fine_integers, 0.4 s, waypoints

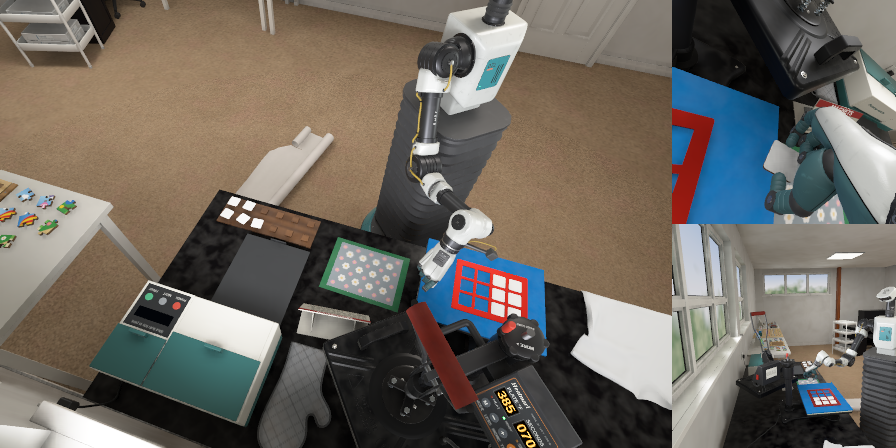R 504 -402 148, -8 3 -100, 45 -89 -6, 22, tips 17 21 107, 17 71 108, 6 45 64, -10 42 58, -21 41 52. Base. Camera 793 -896 1124, -50 26 -83, 40 91 4
50378,-40180,14804,-30118,-7188,1066,2180,1734,2118,10663,1666,7129,10794,644,4466,6396,-964,4165,5752,-2134,4123,5208,0,0,0

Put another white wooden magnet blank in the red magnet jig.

59228,-31174,13969,-29152,-11316,224,644,1718,2441,10539,1726,6633,10645,644,4468,6388,-984,4104,5809,-2100,4126,5197,-5,-6,-1
